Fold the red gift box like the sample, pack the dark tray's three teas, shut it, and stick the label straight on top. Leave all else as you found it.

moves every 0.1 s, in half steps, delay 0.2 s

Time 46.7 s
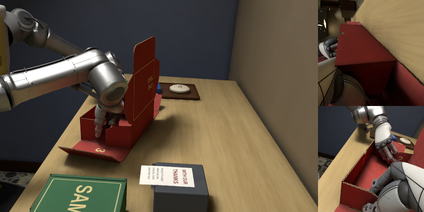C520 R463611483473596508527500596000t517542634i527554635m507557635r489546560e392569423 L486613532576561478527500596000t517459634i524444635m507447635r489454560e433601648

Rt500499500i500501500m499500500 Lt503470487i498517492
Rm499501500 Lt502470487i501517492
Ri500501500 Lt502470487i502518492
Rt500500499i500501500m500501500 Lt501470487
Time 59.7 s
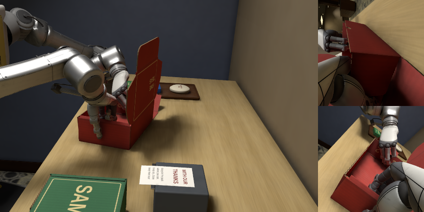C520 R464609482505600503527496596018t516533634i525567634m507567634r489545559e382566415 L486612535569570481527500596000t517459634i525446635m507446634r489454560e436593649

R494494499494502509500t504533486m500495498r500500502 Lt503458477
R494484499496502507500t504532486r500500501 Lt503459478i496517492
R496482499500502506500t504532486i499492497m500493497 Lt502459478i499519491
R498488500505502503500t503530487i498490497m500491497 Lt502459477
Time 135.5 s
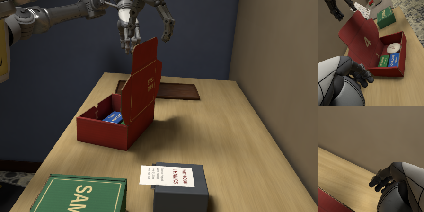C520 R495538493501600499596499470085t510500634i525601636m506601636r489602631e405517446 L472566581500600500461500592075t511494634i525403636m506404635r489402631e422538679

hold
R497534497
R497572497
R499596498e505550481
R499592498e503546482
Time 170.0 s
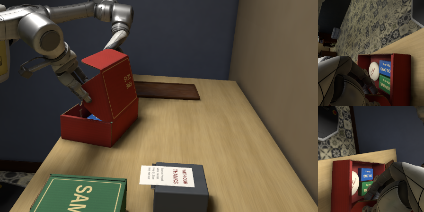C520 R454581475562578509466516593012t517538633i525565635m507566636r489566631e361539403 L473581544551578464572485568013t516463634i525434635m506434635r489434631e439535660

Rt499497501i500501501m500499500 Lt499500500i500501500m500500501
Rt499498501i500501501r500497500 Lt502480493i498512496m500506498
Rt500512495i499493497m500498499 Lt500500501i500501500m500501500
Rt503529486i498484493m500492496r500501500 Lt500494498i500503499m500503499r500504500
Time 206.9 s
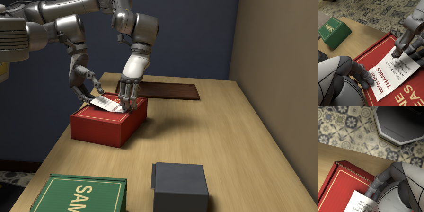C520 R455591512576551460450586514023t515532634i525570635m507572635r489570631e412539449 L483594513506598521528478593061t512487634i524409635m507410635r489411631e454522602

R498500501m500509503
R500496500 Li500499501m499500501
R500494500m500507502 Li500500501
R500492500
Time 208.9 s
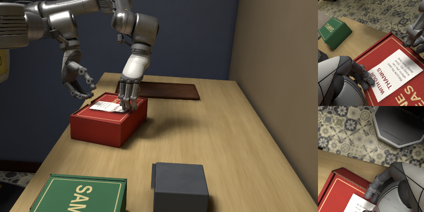C520 R449589514576551460450585514021t515532634i525569635m507570635r489570631e412532450 L483594512506598521528478594059t512487634i525411635m507412635r489411631e454522602

Li499504500
Li500505500
R499500489
R497500454
R493502422 Lm500499500
R493502407
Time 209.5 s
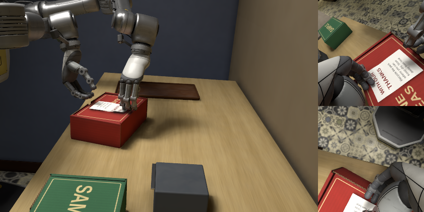C520 R449589514576551460450585514021t515532634i525569635m507570635r489570631e412532450 L483594512506598521528478594059t512487634i525411635m507412635r489411631e454522602

R495506416 Li499506501
R503516439
R510522461 L499516510
R509520480 L490516514
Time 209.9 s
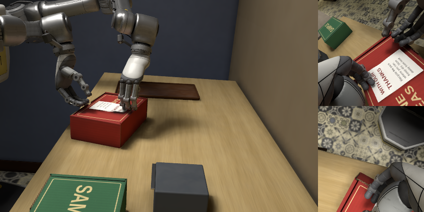C520 R448590496576551460450585514021t515532634i525569635m507570635r489570631e402533434 L483594512506598521528478594059t512487634i525412635m507412635r489411631e454522602

R506514491 L479516517i500504500
Rm500507502 L462514519
Rm500509502 L446514519i501500500
Rm500511503 L435512519i502496500m502498501e493480519
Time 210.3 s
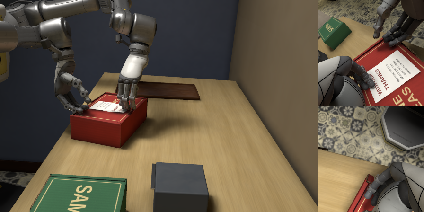C520 R449592491576552460450585515018t515532634i525569635m507563633r489568631e399535430 L481594513507598521527478594057t512487634i523416636m505411635r489411631e454521603

Rm499512503r500502500 L432510518i502492501e494482517
Rm499513504 L437508519i502490501m503493502e494484517
Rm499514504r500501500 L443510521i502490501e494486515
Rm499515503 L450512524i502488501m502495501e494486517
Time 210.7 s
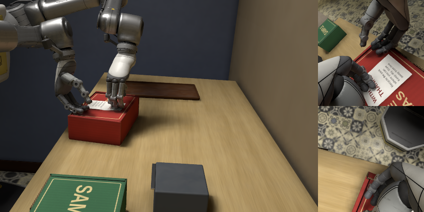C520 R449592491575553461449585515018t515532634i525569635m507564634r489570631e399535430 L471595516507597522526477594053t512487634i524419635m505415634r489411631e452517609

R500510500m499515503 L466510528i502490500
Rm500515503 L489510536i502492500m501495501
Rm500516503r500499500 L514510535i502494500
Rm500517503 L536510520
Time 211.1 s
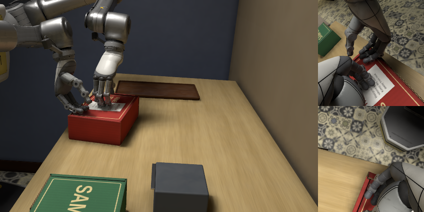C520 R449592491575553461449585515019t515532634i525569635m506565634r489571631e398535430 L461594520507597522527477594059t512487634i525411635m507411635r489411631e450513613

Rm500517503 L551512503i499505501m500500501
Rm500517503 L556512492i498507501m499501501
Rm500517502 L559512488i497507501
Rm500518502 L559512486i497505500m498500500e509518463
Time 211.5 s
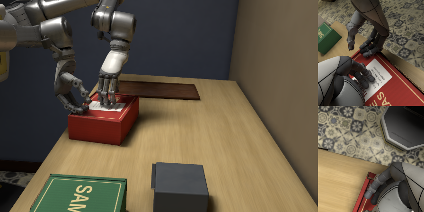C520 R449592491575552460449585515020t515532634i525569635m506567635r489570631e398535430 L466594523506598521528478593064t512487634i528404635m508409636r489411631e451516616

L553512485i497503500e507512458
Rm500518503 L537510474e505512456
Rm500519503 L519510466m499497501
L501508455i499495500
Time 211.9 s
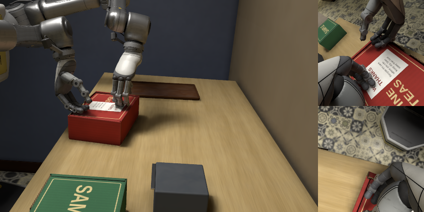C520 R449592491575553460449585515020t515532634i525569635m506567634r489570631e398534430 L477594520506597522528478593057t512487634i525414635m507413635r489411631e453519610

L485508453i500492500m499494502
Rm499519503 L472508464i500490501
L459508481i501489501m500492502
Rm499520503 L450510502i501489501m501491502e495482505
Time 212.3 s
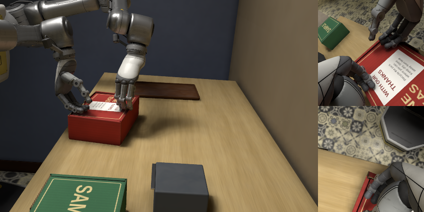C520 R450592491575553461449584515021t515532634i525569635m507568635r489570631e398534430 L479594512506597523528477593053t512487634i523418635m506416634r489411631e453521602

L443510512i502489500e495480513
Rm499519503 L441512520i502490500m502492501e494480517
R500512500 L443512521i502493500
R501504496 L447506522
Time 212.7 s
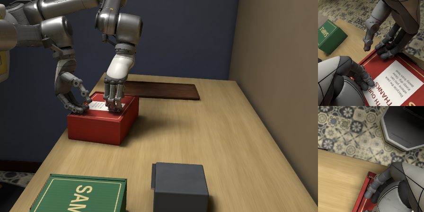C520 R449592491575553461448584515021t515532634i525569635m506570635r489570631e398534429 L470594510507597522527477593059t512487634i523412635m505412635r489411631e452517603

R503490488t500497500i500503500m499521502r500503500 L456490526i502497500
R504464470 L477456535i502499500m501498501
R503444449r500503500 L501428546t500502500i500502500m501499500r500498500e483466543
R504440435t499495500i500505500m501505499r500505500 L520422561i499503500m500503499
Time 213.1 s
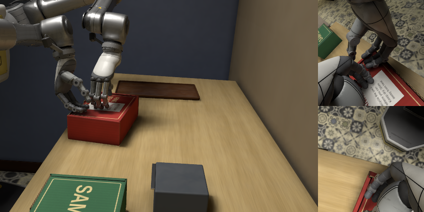C520 R450591490575553461449584515026t515531634i525570635m505576636r489571631e398533429 L460594514507597522527477593064t512487634i525405635m507407636r489411631e450512608

R505450431t499495500i500505500m501491498r500505500 L532436578t499504500i499500500m499500499r500496500
R508456428t499492500i500507500m501491498r500507500 L543450589
R510458428t499495500m501493499 L549460597t500503500r500497500e484500570
R508458428t499494500i500506500m500501499r500506500 L551462598t499504500i500497500m500497500r500496500e481500567
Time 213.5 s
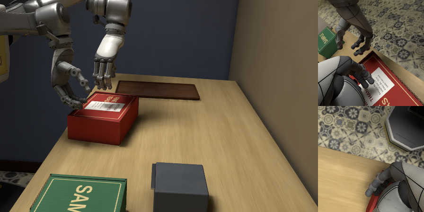C520 R451580477576552460450585515040t515526634i525576635m506588637r489576631e388527421 L463580526507597523527476593065t512489634i525407635m507407635r489408631e447507620

R506464437t499493500i500508500m500506500r500508500 L549462599i500498500m500498500r500497500e482504563
R503478464t499493500i500507500r500507500 L549464599t499505500i500495500m500495500r500495500e481506557
Rm500504500 L551464600t500502500i500498500m500498500r500498500e481506551
L551464600t499504500i500496500m500496500r500496500e482506545
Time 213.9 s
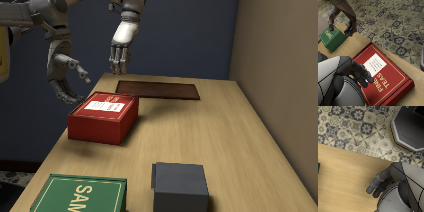C520 R453572462576552460450585514050t513518634i525584635m506584635r489585631e377524414 L473572546507597523528476593073t511493634i525404635m506404635r489404631e443507635

R498500501 L544466588t499504500i500496500m500496500r500496500e485504535
L524478552
L506492518
hold
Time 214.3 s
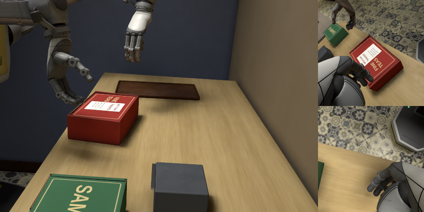C520 R454571461576551460450585514058t513514634i525588635m506588635r489589631e376523414 L483565565507597523528476593082t511498634i525400635m506400635r489399631e438508646

hold
hold
L471514468500496498500
L443530434499494498500
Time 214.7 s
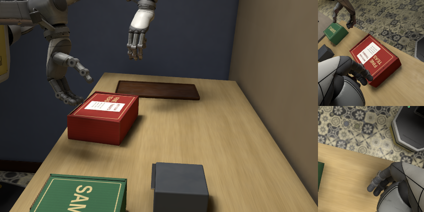C520 R453571461576551460450585514058t513514634i525588635m506588635r489589631e376524414 L484564567507597523528476593085t510500634i525398635m506398635r488398631e438508647

L429538416499492498500
L429538416499492498500e514490462
L429538416499492498500e514486452
L428538418499492498500e515488448
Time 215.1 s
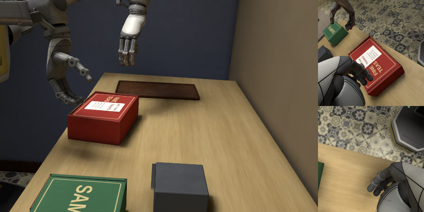C520 R453571461576551460450585514058t513514634i525588635m506588635r489589631e376524414 L476570557507597524524475594085t510500634i525398635m506398635r488398631e439507644

L430540420497494497500e519494443
L435542422497494497500e520496439
L450548429e521502435
L466554438499498498500
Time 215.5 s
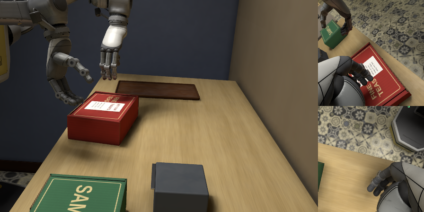C520 R453571461576551460450585514058t513514634i525588635m506588635r489589631e376524414 L462578539507597524518475595085t510500634i525398635m506398635r488398631e442504633

L481554454
L489550468
L495540486
L499530498
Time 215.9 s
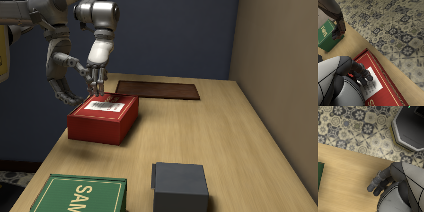C520 R453571461576551460450585514058t513514634i525588635m506588635r489589631e376524414 L454588526508597524516475595085t510500634i525398635m506398635r489398631e446505621

L498516501
hold
L499510504502500500500
Li500498500
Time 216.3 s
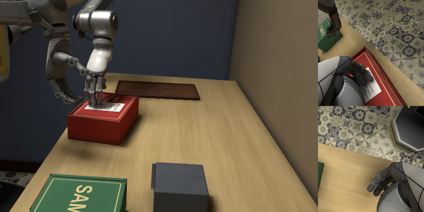C520 R453571461576551460450585514058t513514634i525588635m506588635r489589631e376524414 L454594524508597522516476596084t510500634i525400635m506399635r489398631e448508618

L499506504i500497500
L499482504
L500456506t500501500i500496500m500497501r500499500
L503438519e483470518
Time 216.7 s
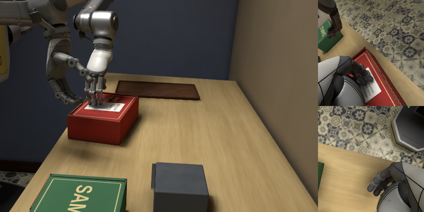C520 R453571461576551460450585514058t513514634i525588635m506588635r489589631e376524414 L454594524508597522516477596084t510500634i525400636m506399635r489398631e448509619

L504438540t500503500i500498500m500497500r500497500e478472538
L507446568e475482564
L514454590t500503500i500498500m500498500r500497500e471492581
L518456600t500503500i500497500m500497500r500497500
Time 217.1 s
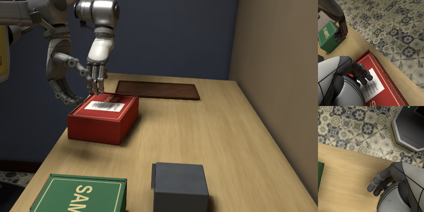C520 R453571461576551460450585514058t513514634i525588635m506588635r489589631e376524414 L455584528508597523516476596090t510501634i525395636m506396636r488396631e444503624

L517458603r500497500
L517458603t499503500i500497500m500496500r500496500
L517458603e457504580
L517458603t499504499i500497499m500496499r500496500e453502573
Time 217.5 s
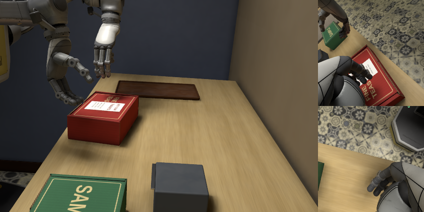C520 R453571461576551460450585514058t513514634i525588635m506588635r489589631e376524414 L458575547508597523516476596097t509505634i525392635m506392636r488392631e437503642

L515460595
L509474562m500498500
Li500499500
L501498502
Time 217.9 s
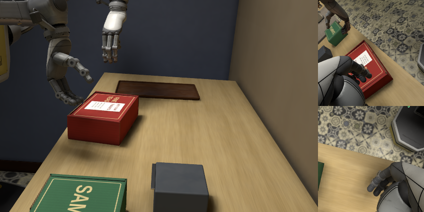C520 R453571461576551460450585514058t513514634i525588635m506588635r489589631e376524414 L461567568508597522516477596104t509509633i525389635m506388635r488387631e427504659

hold
hold
hold
hold
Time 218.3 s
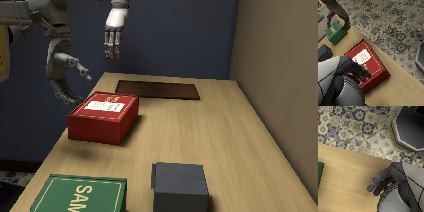C520 R454571461576551460450585514058t513514634i525588635m506588635r489589631e376524414 L462565571508597523516476596104t509510633i525387635m506387635r488387631e425504661

hold
hold
hold
hold
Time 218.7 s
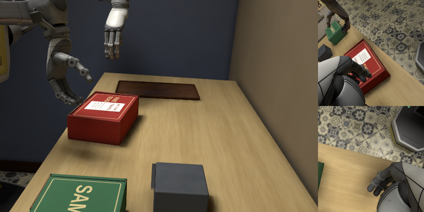C520 R453571461576551460450585514058t513514634i525588635m506588635r489589631e376524414 L462565571508597523516476596104t509510633i525388635m506387635r488387631e425504661

hold
hold
hold
hold
